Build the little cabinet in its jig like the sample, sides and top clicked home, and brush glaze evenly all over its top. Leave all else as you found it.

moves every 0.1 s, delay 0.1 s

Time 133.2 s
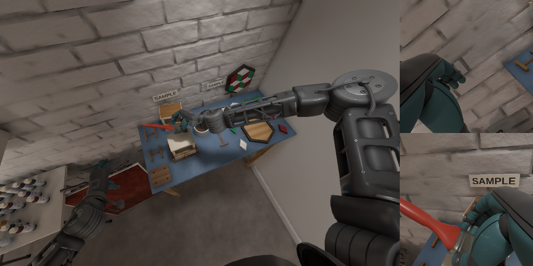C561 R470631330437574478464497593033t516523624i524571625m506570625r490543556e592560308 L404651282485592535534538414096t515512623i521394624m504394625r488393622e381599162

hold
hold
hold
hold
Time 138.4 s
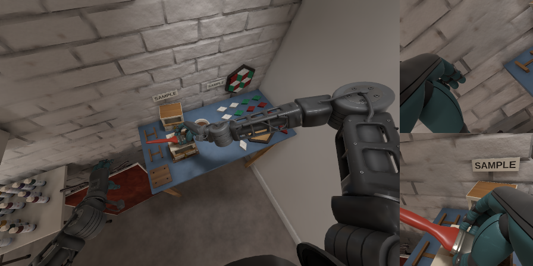C561 R475637318438575476462498593033t515523624i524570625m506570624r490543556e598566306 L404651282485592536534539414096t515512623i521394624m504394625r488393622e381599162

R463499485e464503510
R463501486e463505509
R465500486
R469499486
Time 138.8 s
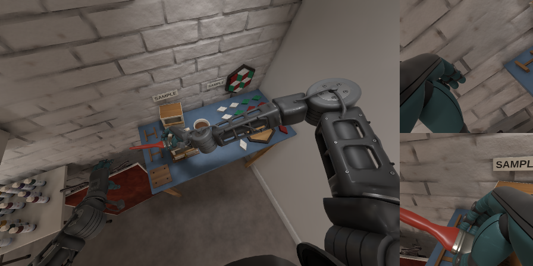C561 R459637312438575476462498592033t515523624i524570625m506570624r490543556e583567311 L404651282485592536534539414096t515512623i521394624m504394625r488393622e381599162

R482499488
R498501493
R515501501
R527501508e527495497
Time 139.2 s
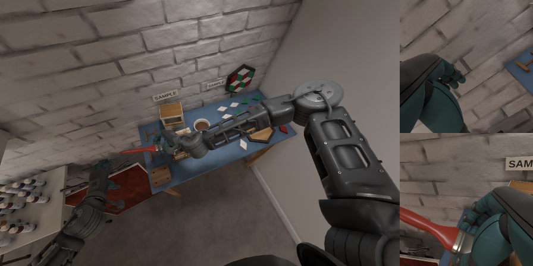C561 R454637308438575476462498592033t515523624i524570625m506570625r490543556e575569312 L404651282485592536534539414096t515512623i521394624m504394625r488393622e381598162

R535500512
R537500514
R537501515
R535499514e532492489
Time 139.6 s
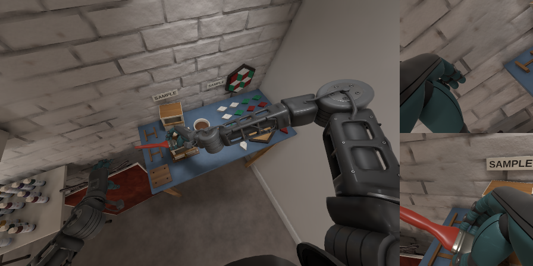C562 R471638311438575476462498592033t515523624i524570625m506570625r490543556e594568306 L405652278485592536535539415096t515512623i521394624m504394625r488393622e382599158

R527492511e525488490
R516486507e516486493
R507486502e507487496
R501486501e502490498
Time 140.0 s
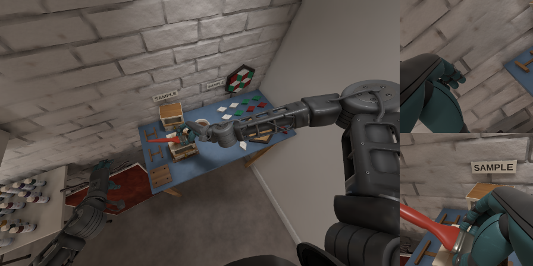C561 R479633317438575476462498593033t515523624i524570625m506570625r490543556e601564305 L404652282485592536534539414096t515512623i521394624m504394625r488393622e381599162

R500492500
hold
Rt504533489m499485495
hold
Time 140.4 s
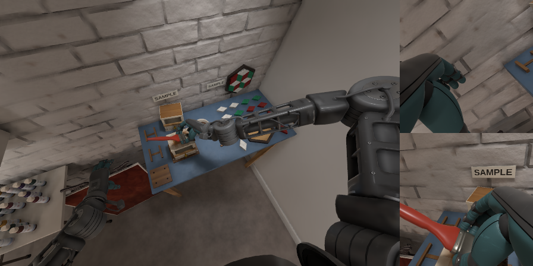C561 R479631317438575476462498593033t515523624i524571625m506571625r490543556e602561305 L404652282485592536534539414096t515512623i521394624m504394625r488393622e381599162

hold
hold
hold
hold
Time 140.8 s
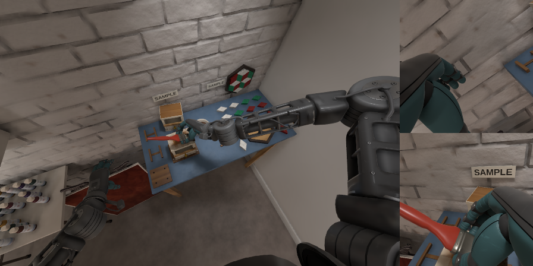C561 R479631317438575476462498593033t515523624i524571625m505571625r490543556e602561305 L404652282485592536534539414096t515512623i521394624m504394625r488393622e381599162

hold
R505497503500501500500
R512494507499503499500
R521493513499509496500
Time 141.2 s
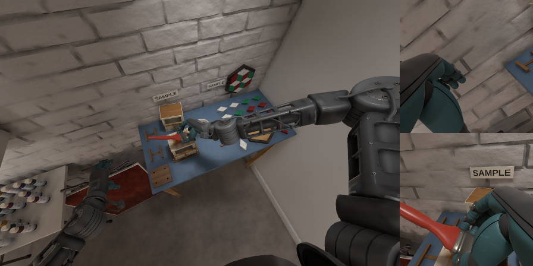C561 R480630318438575477463498593033t515523624i524571625m505571625r490543556e603561304 L404652282485592536534539414096t515512623i521394624m504394625r488393622e381599162

R525493519500516492500
R525496523499522489500e499484498
R523499526499527487500e485483504
R521500527499530485500e477484508
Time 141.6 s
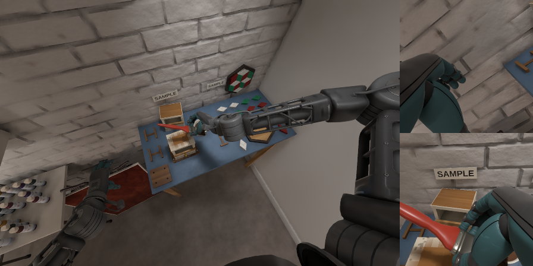C561 R492628329445584495495503600033t515523624i524571625m505571625r490543556e604554302 L404652282485592536534539414096t515512623i521394624m504394625r488393622e381599162

R521501527499531485500e470487510
R520502527499531485500e468490511
R520505528498530486500e466492510
R521516527496528487500e468501510
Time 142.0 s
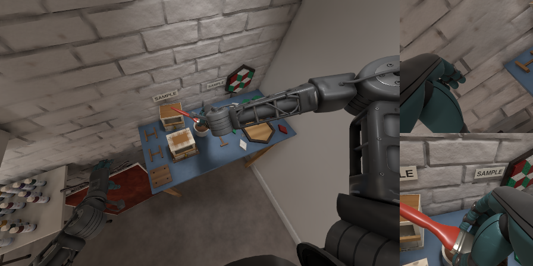C561 R503630341467594513540502592033t515523624i524571625m505571625r490543556e592549307 L404652282485592536534539414096t515512623i521394624m504394625r488393622e381599162

R522526527494526489500e474515510
R522535526493525491500e478527510
R522540526492524492500
R522542526491524493500
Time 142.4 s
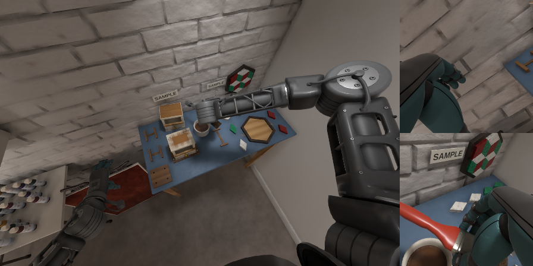C561 R513644353486598511572502570033t515523624i524571625m505570625r490543556e581559311 L404652282485592536534539414096t515512623i521394624m504394625r488393622e381599162

R522541526492524493500
R522540525492522493500
R521536523493520493500e472528501
R516527517495516495500e477521499
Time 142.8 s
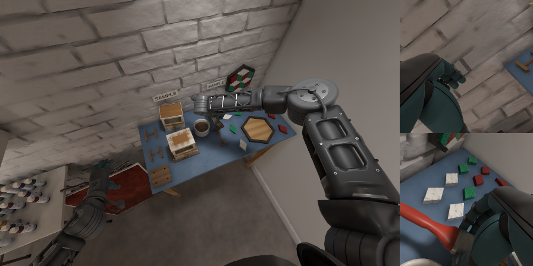C561 R523662363499600500591501542033t515523624i524571625m505570625r490543556e570572312 L404652282485592536534539414096t515512623i521394624m504394625r488393622e381599162

R510517511497510497500e483514499
R505507506
R501501502500501500500
hold
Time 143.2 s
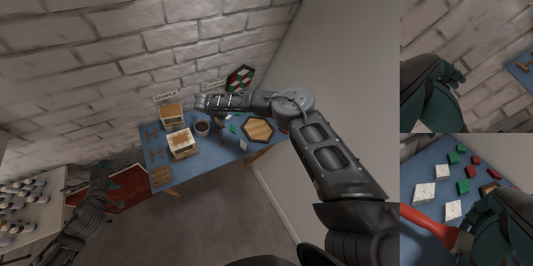C561 R526666366501600497594500533033t515523624i524571625m505570625r490543556e565575312 L404652282485592536534539414096t515512623i521394624m504394625r488393622e381599162

hold
hold
hold
hold
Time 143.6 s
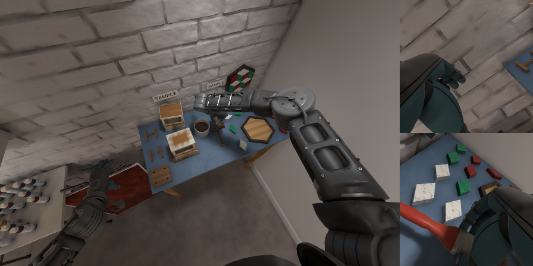C561 R526666366501600497594500533033t515523624i524571625m505570625r490543556e565575312 L404652282485592536534539414096t515512623i521394624m504394625r488393622e381599162

hold
hold
Rt503533488
hold
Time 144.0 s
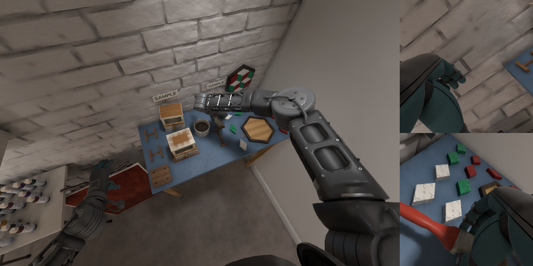C561 R526666366501600497594500533033t515523624i524571625m505570625r490543556e565575312 L404652282485592536534539414096t515512623i521394624m504394625r488393622e381599162

hold
hold
hold
hold
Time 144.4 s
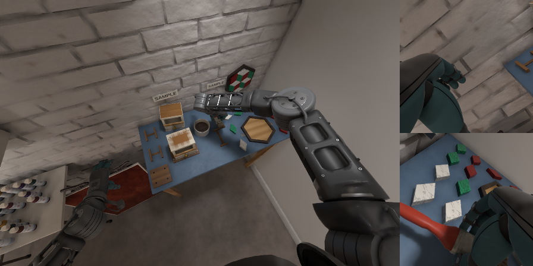C561 R526666366501600497594500533033t515523624i524571625m505571625r490543556e565575312 L404652282485592536534539414096t515512623i521394624m504394625r488393622e381599162

hold
hold
hold
hold
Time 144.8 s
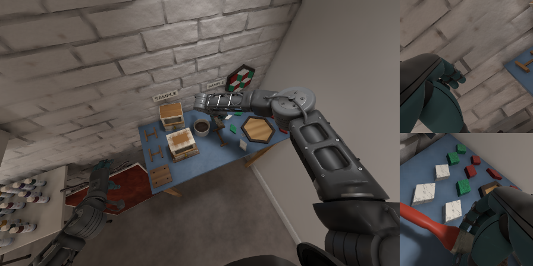C561 R526666366501600497594500533033t515523624i524571625m505571625r490543556e565575312 L404652282485592536534539414096t515512623i521394624m504394625r488393622e381599162

hold
hold
hold
hold
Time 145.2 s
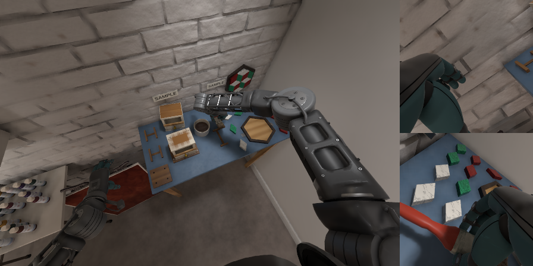C561 R526666366501600497594500533033t515523624i524571625m505571625r490543556e565575312 L404652282485592536534539414096t515512623i521394624m504394625r488393622e381599162

hold
hold
hold
hold
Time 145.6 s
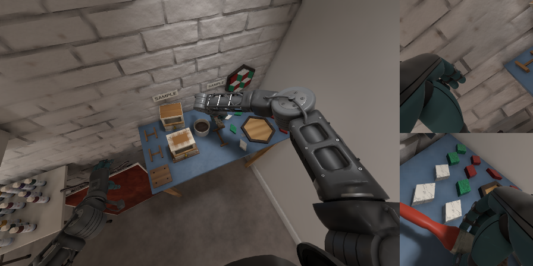C561 R526666366501600497594500533033t515523624i524571625m505571625r490543556e565575312 L404652282485592536534539414096t515512623i521394624m504394625r488393622e381599162

hold
hold
hold
hold
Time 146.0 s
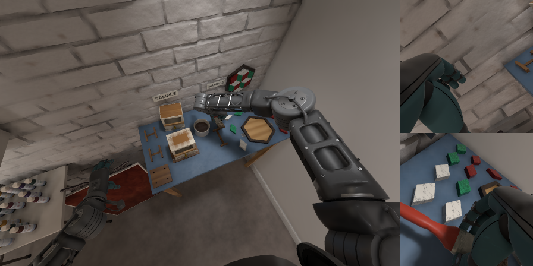C561 R526666366501600497594500533033t515523624i524571625m505571625r490543556e565575312 L404652282485592536534539414096t515512623i521394624m504394625r488393622e381599162

hold
hold
hold
hold
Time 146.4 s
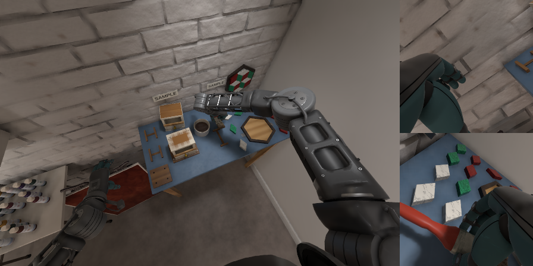C561 R526666366501600497594500533033t515523624i524571625m505571625r490543556e565575312 L404652282485592536534539414096t515512623i521394624m504394625r488393622e381599162

hold
hold
hold
hold
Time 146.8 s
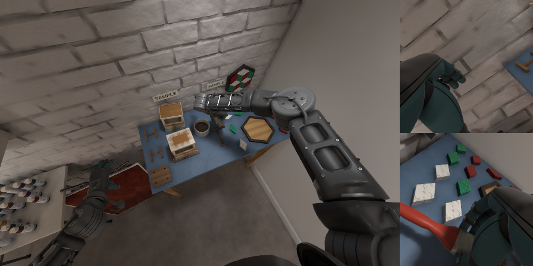C561 R526666366501600497594500533033t515523624i524571625m505571625r490543556e565575312 L404652282485592536534539414096t515512623i521394624m504394625r488393622e381599162

R500506501502500500500
R499513503503500500500
R499520503504501501500
R498522503505501502500
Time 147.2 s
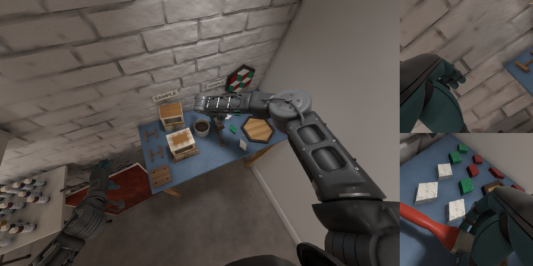C561 R525671367501600501595499532033t515523624i524571625m505571625r490543556e564578311 L404652282485592536534539414096t515512623i521394624m504394625r488393622e381599162

R499519503
R499514502502500500500
R500509501
R500505501
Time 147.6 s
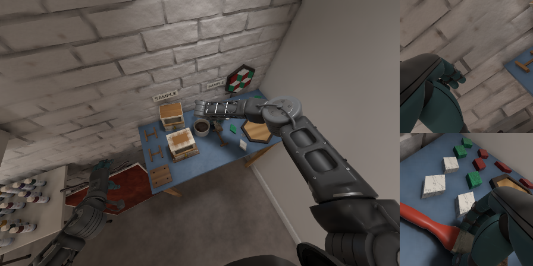C561 R525678368500600505595499532033t515523624i524571625m505571625r490543556e562582311 L404652282485592536534539414096t515512623i521394624m504394625r488393622e381599162

hold
hold
hold
hold
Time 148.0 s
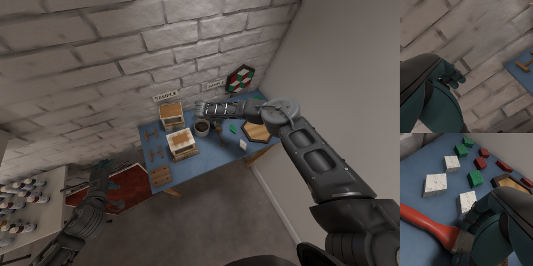C561 R525679368500600505595498532033t515523624i524571625m505571625r490543556e561583310 L404652282485592536534539414096t515512623i521394624m504394625r488393622e381599162

hold
R500501500t501519495i499490498m500491497
Rt500502500i500499500m500499500
Rt500498500i500502500m500502500
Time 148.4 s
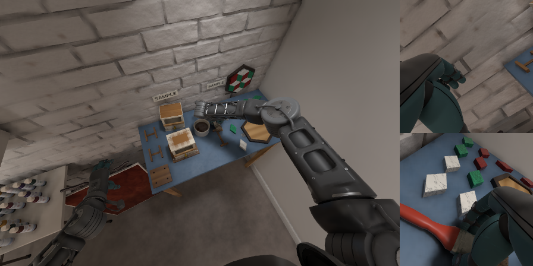C561 R525679368500600505595498532033t515523624i524571625m505571625r490543556e561583310 L404652282485592536534539414096t515512623i521394624m504394625r488393622e381599162

Rt500496500i500504500m500504500
Rt500491500i500509500m500509500r500499502
Ri500509500m500509500r500499505
Rt500495500i500504500m501504500r500499505
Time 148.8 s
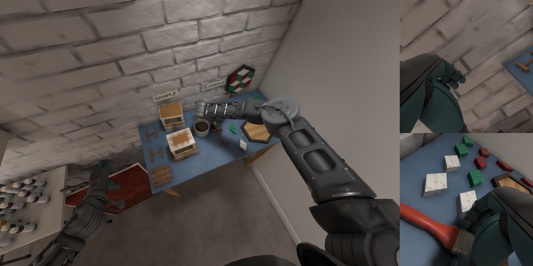C561 R525679368500600505595499532050t515514624i524579625m505579625r490542558e561583310 L404652282485592536534539414096t515512623i521394624m504394625r488393622e381599162

Rt500499500r500499505
Rt500501500r500499505
Rr500499504
Rr500499503
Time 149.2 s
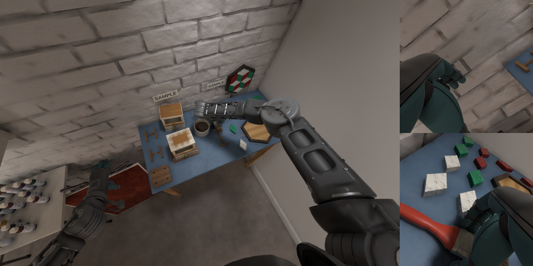C561 R525679368500600505595498532051t514514624i524580625m506579625r490541564e561583310 L404652282485592536534539414096t515512623i521394624m504394625r488393622e381599162

hold
R500496499
R500490499
R501482498500499500500
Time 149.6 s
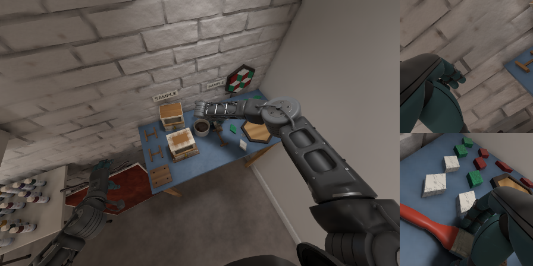C561 R525677368500600505595498532051t515514624i524580625m506579625r490540566e562582311 L404652282485592536534539414096t515512623i521394624m504394625r488393622e381599162

R504473496501496500500e517475504
R507468492504491500500e526468504
R512469485507484500500e541473501
R515472480509479499500e552485496
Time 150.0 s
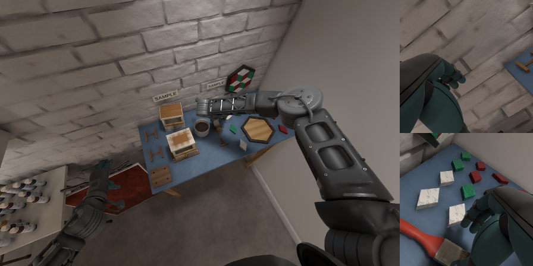C561 R528664364499599511589496545051t515514624i524579625m506579625r490540566e574571312 L404652282485592536534539414096t515512623i521394624m504394625r488393622e381599162

R516472479511478500500e556490491
R515471479511477500500e555491487
R515471479511477500500e554496483
R514475481510480500500e549497480
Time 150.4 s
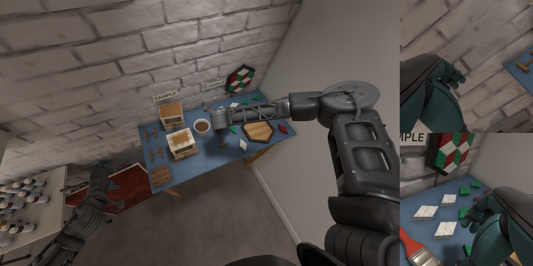C561 R534651356492596526569486571051t515514624i524579625m506579625r490540566e599567306 L404651282485592536534539414096t515512623i521394624m504394625r488393622e381598162

R510482485507484500500e535499483
R506488491504490500500e523501488
R503495497502496500500
hold
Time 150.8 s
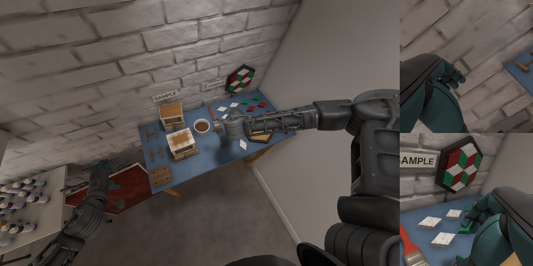C561 R537645352487594532557480580051t515514624i524579625m506579625r490540566e610567301 L404652282485592536534539414096t515512623i521394624m504394625r488393622e381599162

R499501500
hold
hold
hold
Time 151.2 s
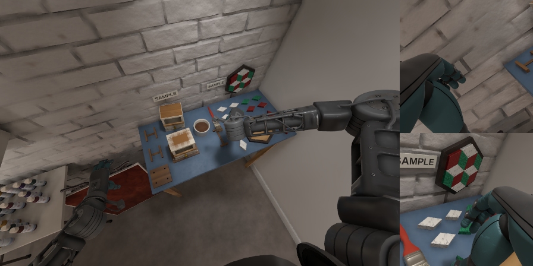C561 R537646352487594532557480580051t515514624i524579625m506579625r490540566e610567301 L404652282485592536534539414096t515512623i521394624m504394625r488393622e381599162

hold
hold
hold
hold
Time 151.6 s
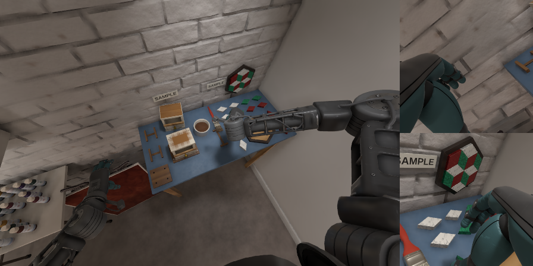C561 R537646352487594532557480580051t515514624i524579625m506579625r490540566e610567301 L404652282485592536534539414096t515512623i521394624m504394625r488393622e381599162

hold
hold
hold
hold
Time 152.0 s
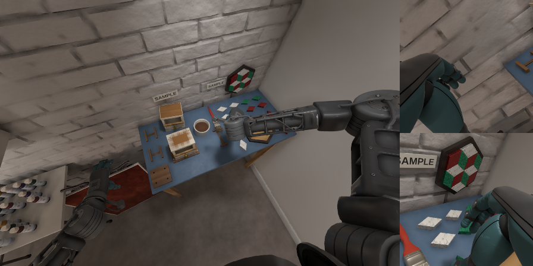C561 R537646352487594532557480580051t515514624i524579625m506579625r490540566e609567301 L404652282485592536534539414096t515512623i521394624m504394625r488393622e381599162

hold
hold
hold
hold
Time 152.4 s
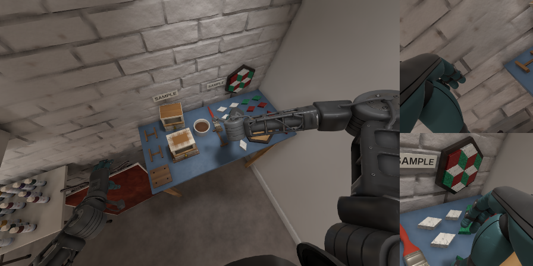C561 R537646352487594532557480580051t515514624i524579625m506579625r490540566e609567301 L404652282485592536534539414096t515512623i521394624m504394625r488393622e381599162

hold
hold
hold
hold
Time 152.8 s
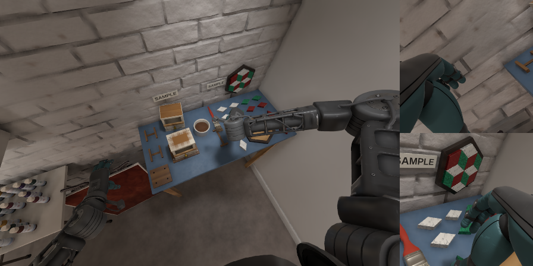C561 R537646352487594532557480580051t515514624i524579625m506579625r490540566e609567301 L404652282485592536534539414096t515512623i521394624m504394625r488393622e381599162

hold
hold
hold
hold
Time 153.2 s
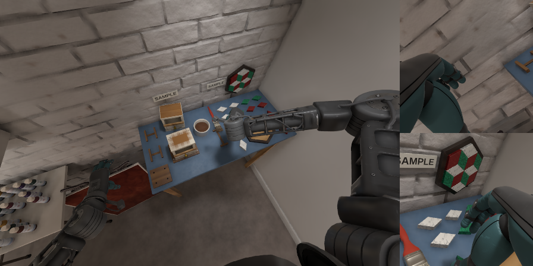C561 R537646352487594532557480580051t515514624i524579625m506579625r490540566e609567301 L404652282485592536534539414096t515512623i521394624m504394625r488393622e381599162

hold
hold
hold
hold
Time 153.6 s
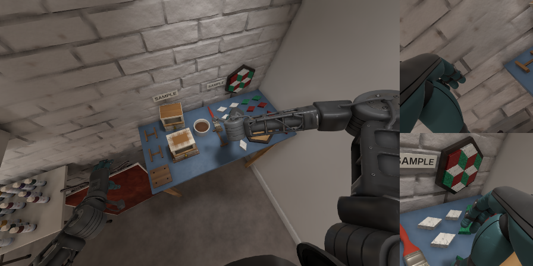C561 R537646352487594532557480580051t515514624i524579625m506579625r490540566e609567301 L404652282485592536534539414096t515512623i521394624m504394625r488393622e381599162

hold
hold
hold
hold
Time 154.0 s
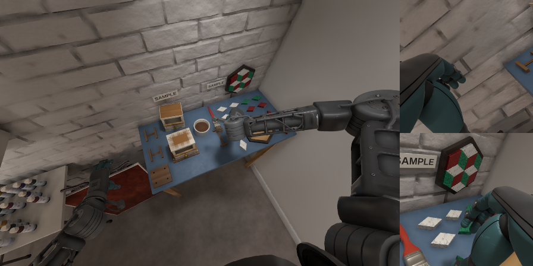C561 R537646352487594532557480580051t515514624i524579625m506579625r490540566e609567301 L404652282485592536534539414096t515512623i521394624m504394625r488393622e381599162

hold
hold
hold
hold
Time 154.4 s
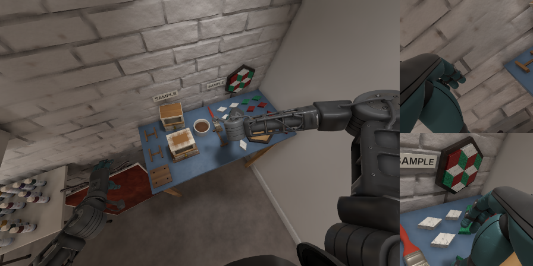C561 R537646352487594532557480580051t515514624i524579625m506579625r490540566e609567301 L404652282485592536534539414096t515512623i521394624m504394625r488393622e381599162

hold
hold
hold
hold
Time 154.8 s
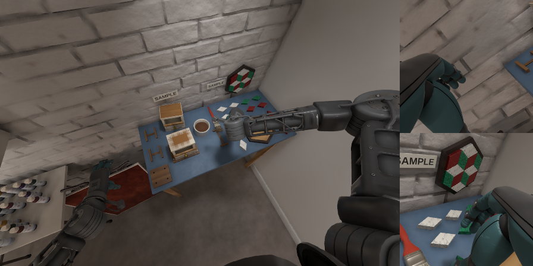C561 R537646352487594532557480580051t515514624i524579625m506579625r490540566e609567301 L404652282485592536534539414096t515512623i521394624m504394625r488393622e381599162

hold
hold
hold
hold
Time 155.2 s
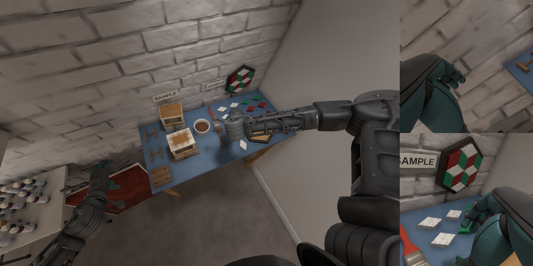C561 R537646352487594532557480580051t515514624i524579625m506579625r490540566e609567301 L404652282485592536534539414096t515512623i521394624m504394625r488393622e381599162

done
